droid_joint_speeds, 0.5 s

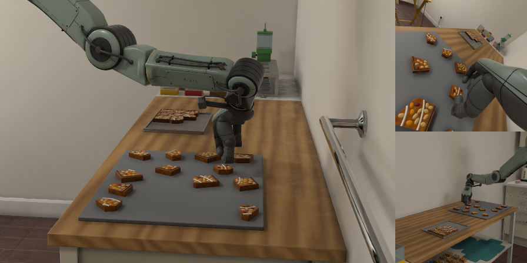R joints 31 45 44 33 -107 -117, 621 -211 42, 0 0 -100, -1 100 0, 24, tips 22 26 129, 22 86 131, 8 52 90, -13 48 80. Torso joints 685. Base. Camera 331 -1643 513, 15 95 -26, 99 -15 1

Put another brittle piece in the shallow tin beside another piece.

[0.01, 0.03, -0.13, -0.01, 0.07, -0.05, 0.79, 0.000, 0.000, 0.000, 0.000, 0.000, 0.000, 0.000, 0.000, 0.000, 0.000, 0.000, 0.000, 0.000, 0.000, 0.000, 0.000]
